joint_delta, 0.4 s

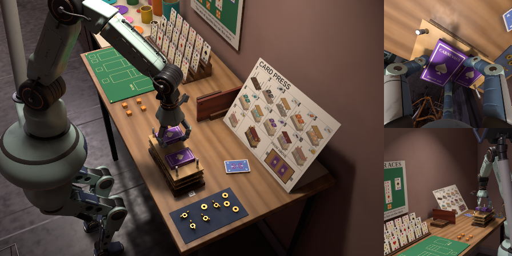R joints 45 15 107 9 51 40, 311 -314 141, 0 1 -100, -1 -100 -1, 69, tips 0 -48 147, 35 21 146, -34 20 146. Torso joints 227. Base. Camera -28 -1146 1079, 32 63 -71, 89 -45 0

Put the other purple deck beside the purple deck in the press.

R498503503499494503485t500514498i499491499m501491499 B500500500
